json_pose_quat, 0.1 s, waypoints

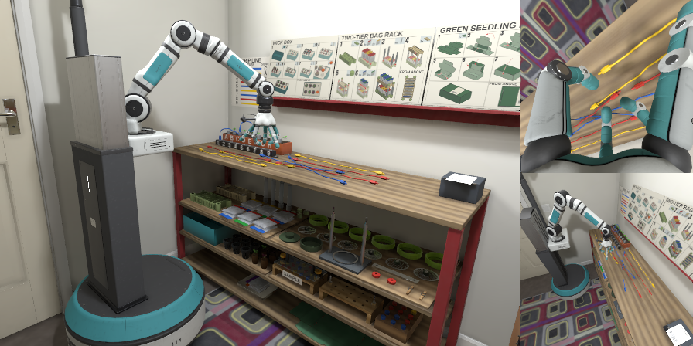R 520 -299 886, 0 0 -100, 100 0 0, 44, tips 0 -30 133, 113 -37 129, 18 24 133, -17 24 133, -113 -37 129. Base. Camera -622 -1312 1173, 71 65 -27, 68 -74 2
{"arm": {"position": [0.520, -0.299, 0.886], "rotation": [0.000, -0.707, -0.707, 0.000], "gripper": 0.044, "thumb": [0.000, -0.030, 0.133], "index": [0.113, -0.037, 0.129], "middle": [0.018, 0.024, 0.133], "ring": [-0.017, 0.024, 0.133], "little": [-0.113, -0.037, 0.129]}, "base": [0.000, 0.000, 0.000]}

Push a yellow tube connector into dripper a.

{"arm": {"position": [0.520, -0.298, 0.864], "gripper": 0.043, "thumb": [0.000, -0.030, 0.132], "ring": [-0.018, 0.024, 0.133]}}
